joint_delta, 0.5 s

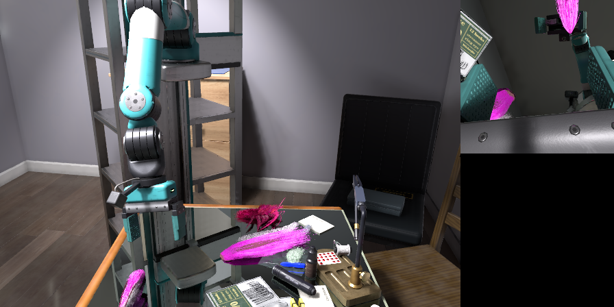R joints 36 74 79 -7 11 14, 709 -404 124, 28 -6 -96, -71 -68 -17, 94. Torso joints 857. Camera 1363 -652 547, -78 52 -34, 55 83 -1

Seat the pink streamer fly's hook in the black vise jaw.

R493575403589557453500
